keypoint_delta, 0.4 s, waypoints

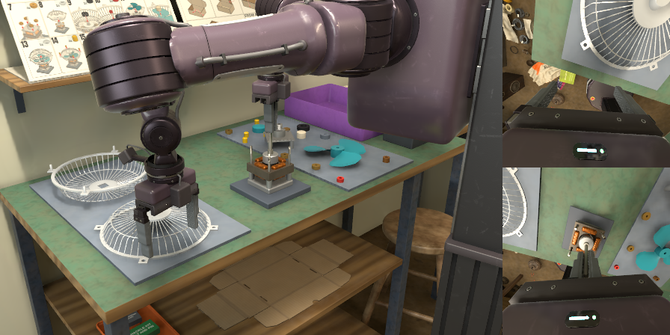R 43 412 1172, 0 100 -1, 46 0 89, 8. L -156 496 809, 0 100 0, 58 0 81, 110. Base. Camera 589, 0 41 91, 100 1 0

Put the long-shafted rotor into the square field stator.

R500515500504500508497500494 L500500500 B500500500
